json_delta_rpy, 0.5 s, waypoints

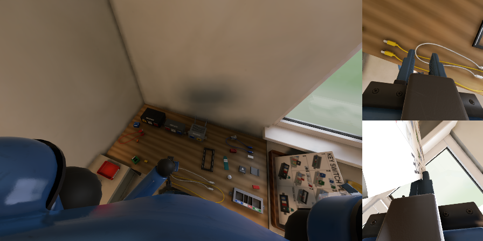R 304 -765 276, 89 7 -46, 19 85 50, 2. L 311 100 177, 34 0 -94, 0 -100 0, 30. Base. Camera 102 11 934, 58 9 -81, 15 -99 0

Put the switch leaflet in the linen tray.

{"right": {"position": {"x": -0.2, "y": 0.4, "z": -1.1}, "rotation": {"roll": 0.1, "pitch": -0.1, "yaw": 0.0}, "grip": 0.52}, "left": {"position": {"x": 0.1, "y": 0.3, "z": 0.0}}, "base": {"forward": 0.1, "left": 0.0, "turn_left": 0.0}}
